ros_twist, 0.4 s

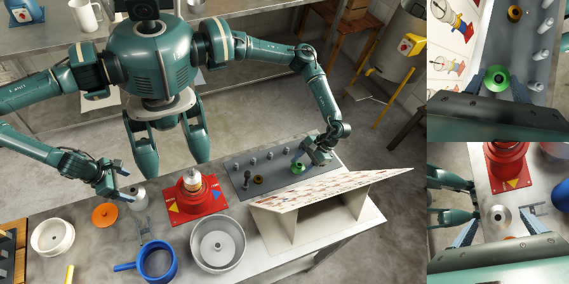R 347 -201 120, 1 50 -87, 100 0 0, 92. L 431 414 28, -1 -49 -87, -100 0 1, 54. Base. Camera 844 -93 926, -57 21 -80, 35 94 1

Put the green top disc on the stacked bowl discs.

right_twist: {linear: {x: 0.000, y: 0.000, z: 0.000}, angular: {x: 0.00, y: 0.00, z: 0.00}}
right_gripper: {position: 0.092}
left_twist: {linear: {x: 0.001, y: -0.010, z: 0.085}, angular: {x: 0.00, y: 0.00, z: 0.00}}
left_gripper: {position: 0.045}
cmd_vel: {linear: {x: 0.000, y: 0.000}, angular: {z: 0.000}}
